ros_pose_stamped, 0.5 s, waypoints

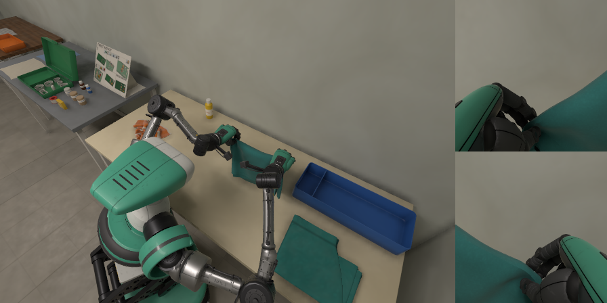R 621 -135 1067, 44 25 -86, 76 40 51, 0, tips 19 46 121, 23 62 126, 3 60 126, -13 53 122, -28 55 109. L 533 62 1067, 47 18 -86, -81 -30 -51, 0, tips 18 -47 120, 22 -61 126, 5 -59 125, -12 -54 122, -28 -55 110. Base. Camera 134 -513 1761, 36 57 -74, 85 -52 1
right_pose: {position: {x: 0.6212, y: -0.1351, z: 1.0674}, orientation: {x: 0.498, y: 0.826, z: 0.229, w: 0.130}}
right_gripper: {position: 0.0005}
right_thumb: {thumb_x: 0.0193, thumb_y: 0.0456, thumb_z: 0.1213}
right_index: {index_x: 0.0230, index_y: 0.0623, index_z: 0.1264}
right_middle: {middle_x: 0.0033, middle_y: 0.0598, middle_z: 0.1257}
right_ring: {ring_x: -0.0125, ring_y: 0.0529, ring_z: 0.1218}
right_little: {little_x: -0.0281, little_y: 0.0548, little_z: 0.1088}
left_pose: {position: {x: 0.5333, y: 0.0623, z: 1.0670}, orientation: {x: -0.791, y: 0.553, z: -0.148, w: 0.216}}
left_gripper: {position: 0.0000}
left_thumb: {thumb_x: 0.0177, thumb_y: -0.0469, thumb_z: 0.1205}
left_index: {index_x: 0.0218, index_y: -0.0611, index_z: 0.1258}
left_middle: {middle_x: 0.0046, middle_y: -0.0593, middle_z: 0.1252}
left_ring: {ring_x: -0.0121, ring_y: -0.0537, ring_z: 0.1218}
left_little: {little_x: -0.0278, little_y: -0.0554, little_z: 0.1096}
base: {forward: 0.0000, left: 0.0000, turn_left: 0.000}

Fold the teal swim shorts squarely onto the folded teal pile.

right_pose: {position: {x: 0.6258, y: -0.1324, z: 1.0911}, orientation: {x: 0.492, y: 0.817, z: 0.259, w: 0.150}}
right_gripper: {position: 0.0000}
right_thumb: {thumb_x: 0.0213, thumb_y: 0.0784, thumb_z: 0.1002}
right_index: {index_x: 0.0192, index_y: 0.0346, index_z: 0.1139}
right_middle: {middle_x: 0.0046, middle_y: 0.0457, middle_z: 0.1187}
right_ring: {ring_x: -0.0125, ring_y: 0.0527, ring_z: 0.1218}
right_little: {little_x: -0.0280, little_y: 0.0548, little_z: 0.1088}
left_pose: {position: {x: 0.5384, y: 0.0640, z: 1.0905}, orientation: {x: -0.783, y: 0.546, z: -0.171, w: 0.243}}
left_thumb: {thumb_x: 0.0211, thumb_y: -0.0775, thumb_z: 0.1005}
left_index: {index_x: 0.0195, index_y: -0.0355, index_z: 0.1144}
left_middle: {middle_x: 0.0047, middle_y: -0.0473, middle_z: 0.1192}
left_ring: {ring_x: -0.0120, ring_y: -0.0534, ring_z: 0.1217}
base: {forward: 0.0000, left: -0.0001, turn_left: 0.000}
